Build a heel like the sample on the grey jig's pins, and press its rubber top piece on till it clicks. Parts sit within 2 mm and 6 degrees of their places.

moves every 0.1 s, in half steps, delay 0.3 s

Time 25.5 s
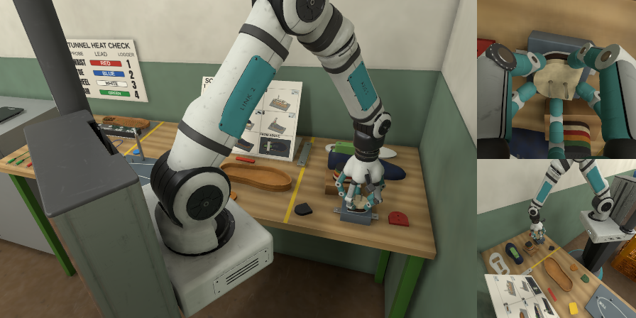C533 R577661426500600500455500590051t500467646i532489646m520526646r479528646l468489646e521521390

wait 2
Rt500501499i498501499m499499499r501498499l502501499
R499498499t500501500i499500500m500499500r500499500l501500500
R499496499t500499500i501500500m500501500r500501500l499500500
Rm501501500r500501500
R500494497t500499500i501500500m501501500r499501500l499500500
R500490497t500498500i501500500m501501500r499501500l499499500
R500470497t500495500i504499500m503504500r497504500l496498500
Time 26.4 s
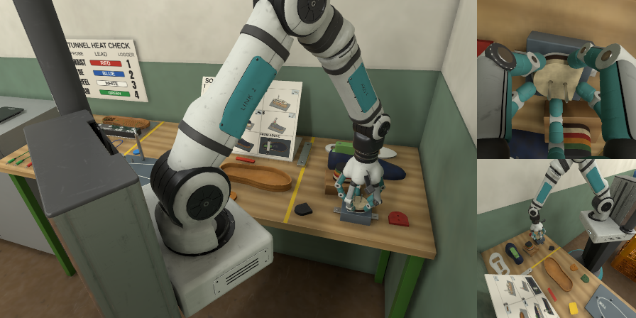C533 R577662426500600500455500590052t500467646i533489646m520527646r479528646l467489646e521521390

R504448496501498499500t500493500i506498500m504506500r497505500l494498500
R525428490505492491500t500494500
R553426483509486481500t500496501i504499501m502504501
R588452473507478483500m501502501
R610492469501472490500l499500500
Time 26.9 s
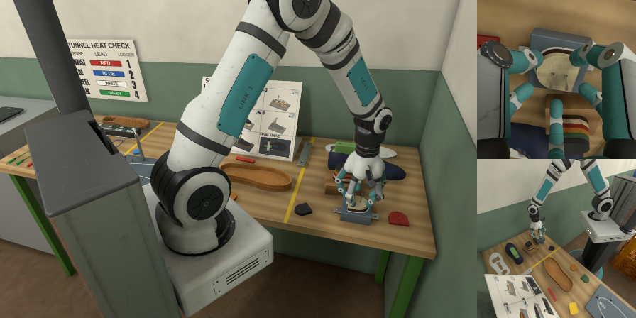C533 R577656426501600501455500589061t500462646i536488646m522530646r476532646l463487646e518518388

R602542472493470505500
R577576480490472515500
R542578489490482515500
R515560495495492509500
R499530499
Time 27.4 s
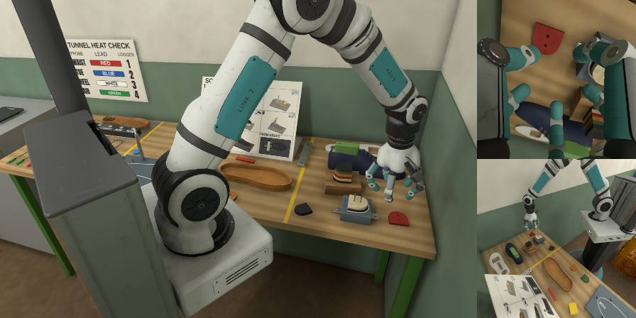C533 R600649420508600505437502578068t500458647i540487647m525534647r475534646l460487646e524521384

hold
R499498499
hold
R500502500
R500512500
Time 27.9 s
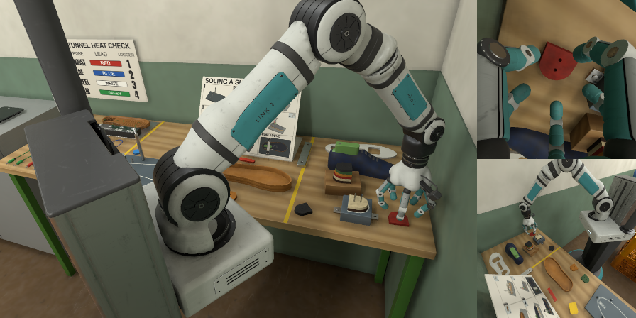C533 R605663419500600501431500572068t500458647i540487647m525534647r475534646l460487646e535532387

R499524499
R499536499
R500540500
R499536499
R499524499
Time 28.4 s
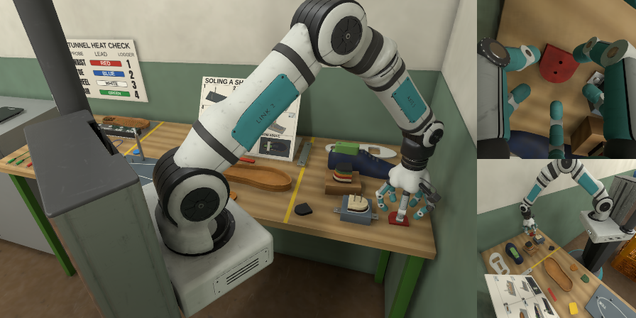C533 R605666419500600500431500572068t500458647i540487647m525534647r475534646l460487646e536534388

R499510499
R499508499500500500500t500499500
hold
hold
Rt500504500i497501500m498497500r502498500l502501500
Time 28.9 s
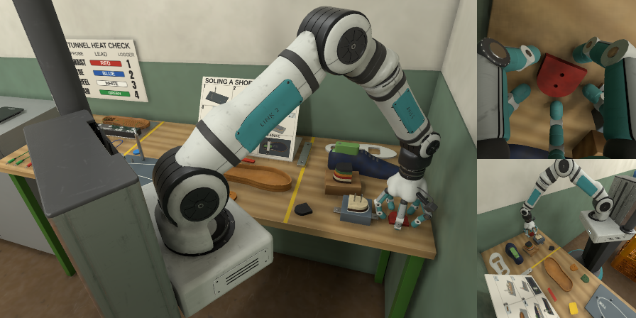C533 R605672419500600500431500572068t500458647i540487646m525534646r475534646l460487646e539538389

Rt500507500i494502500m496494500r504495500l506502500
Rt500511500i490503500m494492500r506492500l509503500
Rt500512500i489504500m493490500r506491500l510504500
Rt500512500i489504500m493490500r506491500l510504500
Rt500501499m497496500r504494500l507502500
Rt500503498i497501498m498497498r502498498l501500499
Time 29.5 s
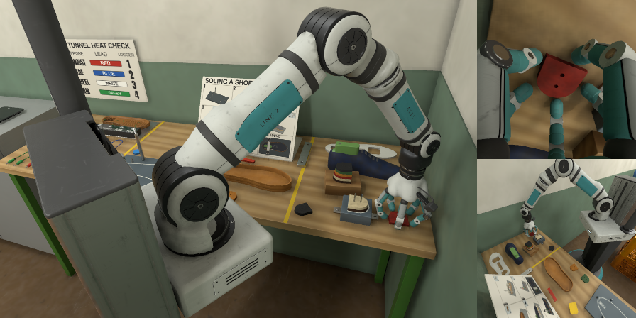C533 R606672419500600500431500572059t500463647i536488647m522531646r478530646l464488646e539538389

Rl499499499
hold
Rr503499499l499500500
hold
hold
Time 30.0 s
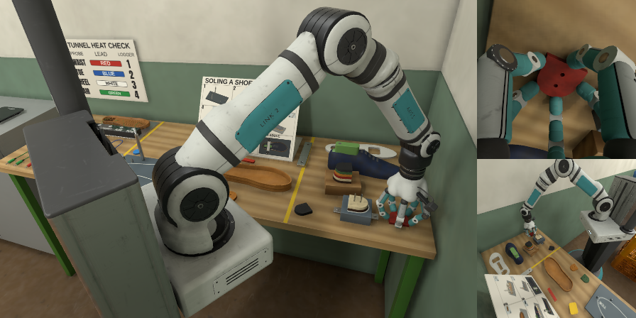C533 R606672419500600500431500572051t500467647i532489646m520528646r480526646l471490646e539538389

R496488499t500504499i496501499m497496499r504497499l502501499
R496464499501502499500
R496428499504514496500
R493406499506530490500
R487412499509552487500
R480428501513568488500
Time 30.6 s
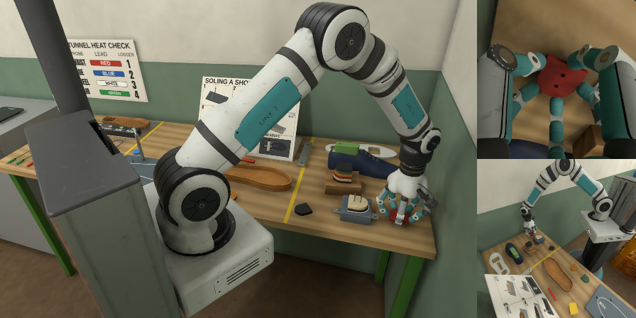C533 R605668419501600500432500573050t500467647i531490646m520528646r480527646l471491645e538536388

R472442505514574493500
R464448508511576499500
R454462510510578504500
R444474512510578506500
R440488514508578509500
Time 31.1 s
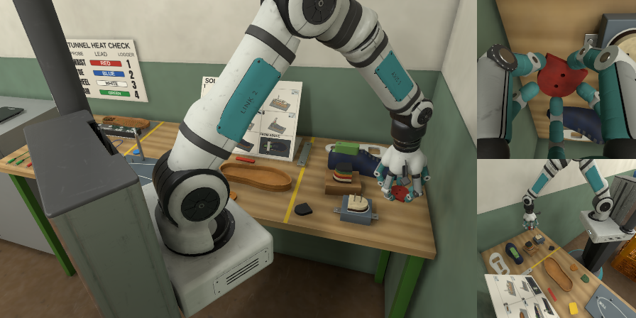C533 R600648420512599506481496598050t500467647i531490646m520528646r481526646l471491645e524520383

R438498512504578514500
R439508515501574517500
R441518515497566519500
R455528511495546514500
R472536505496524510500
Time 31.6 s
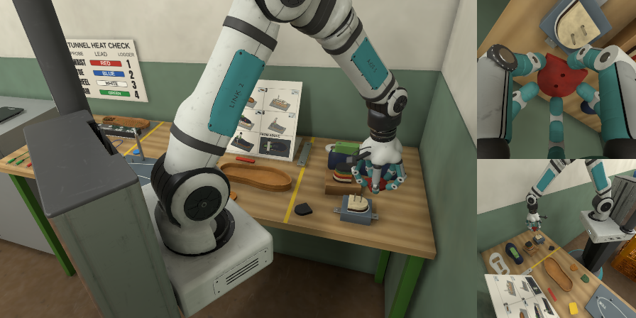C533 R585644424508600504551492585050t500467647i531490646m520528646r481526646l471491645e514514382

R487524499
hold
hold
R500498497i496502498m498495498
R500502497500502500500
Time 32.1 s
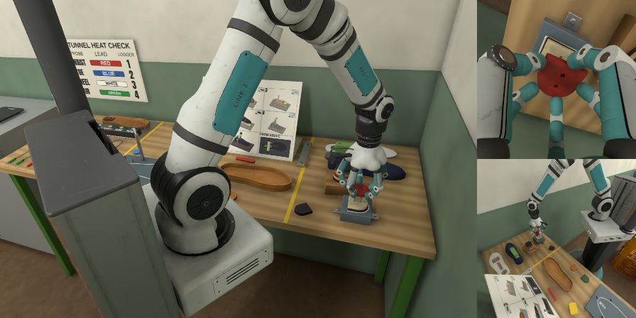C533 R577650426500600500574500567050t500467647i531490646m520528646r481526646l471491645e515516386

R500504497
R500506497
R500508497
R500510497
R500510497
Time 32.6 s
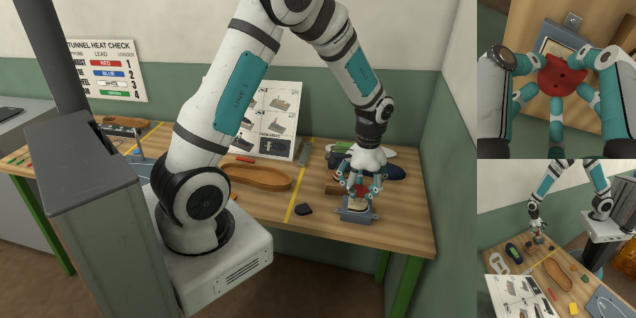C533 R577651426500600500575500567050t500467647i531490646m520528646r481526646l471491645e516516387

R500508497
R500508497
R499508499
R499510499
R499510499
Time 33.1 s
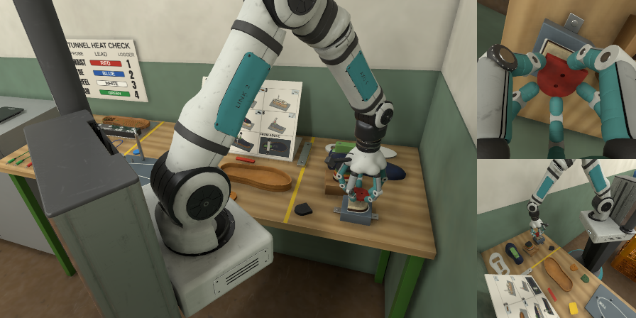C533 R577654426500600500575500567050t500467647i531490646m520528646r481526646l471491645e517518387

R500508497
R500508497i497502500r505496498
R500508497
R499510499
R499508499
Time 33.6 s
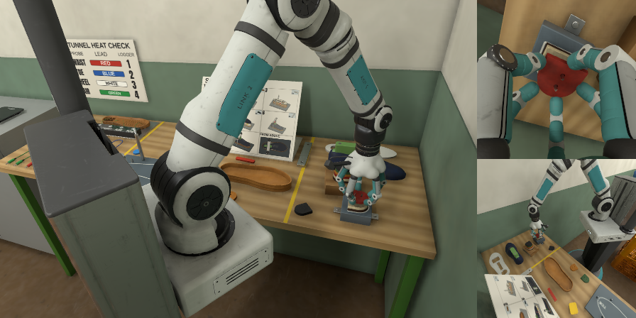C533 R577657426500600500575500567050t500467647i531490646m520528646r481526646l471491645e519519388

R500508497
R500508497
Ri496502498r504497498
hold
hold
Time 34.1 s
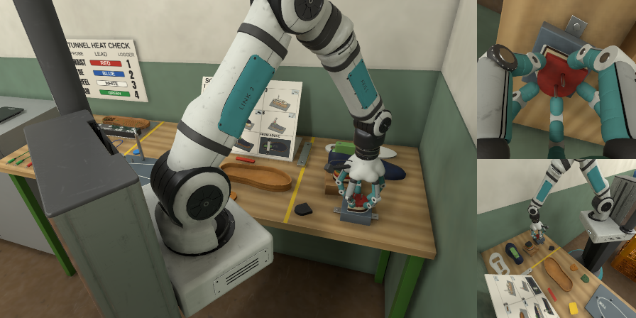C533 R577660426500600500575500567050t500467647i532490647m520527646r481526646l471491645e520520389

Rt500503499i497501499m498497499r503498499
R499498499t500501500i499500500m499499500r501499500
Rt500499500i501500500m500501500r500501500l499500500
R499496499
R500494497t500499500i501500500m501501500r500501500l498499500
R500490497t500499500i501500500r499501500
R500474497t500497500i503499500m502502500r498502500l497499500
R496452499501500499500t500493500i506498500m504505500r496506500l493498501
R475432504502496494500t500493500i506498500m504505500r496505500l492497501
R447424512506490490500r497504500l493498501
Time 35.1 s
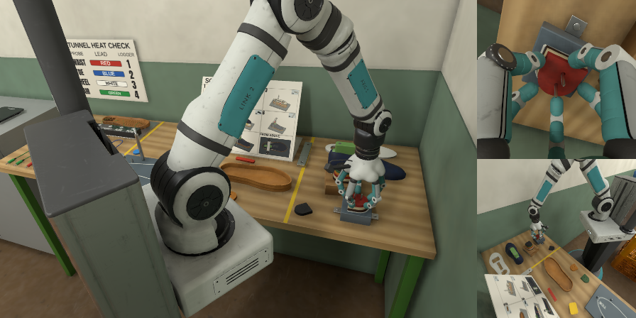C533 R577659426500600500575500567053t500466647i533489646m521529646r480528646l470490645e520520389

R416442519513480482500m501501500
R392470525518470476500
R383490530520460475500
R383498530516454476500
R384500528509452484500
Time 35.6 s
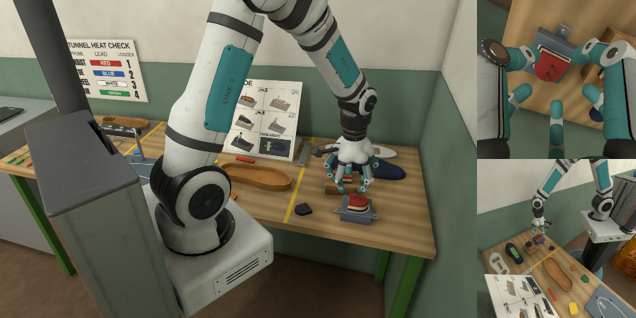C533 R567644429508600506569490572067t500458647i539487647m525534646r476533646l461488646e504509382

R383500530504452493500
R384500531500452497500
R384500531497450500500
R385498534496450499500
R385498534494452500500
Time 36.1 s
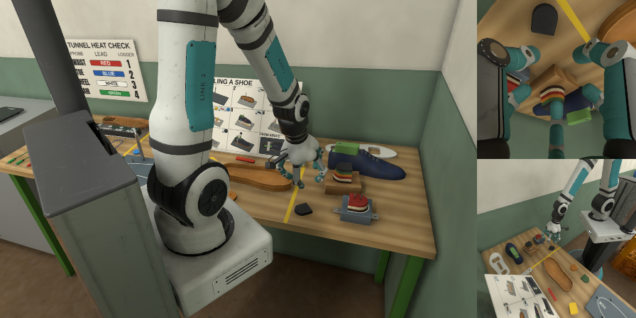C533 R539642437520595522535472589067t500458647i540487647m525534646r476533646l461487646e485502374

R385498534488452505500
R385502534478452507500
R386514535471454509500
R394532535468458509500
R421560526473470506500
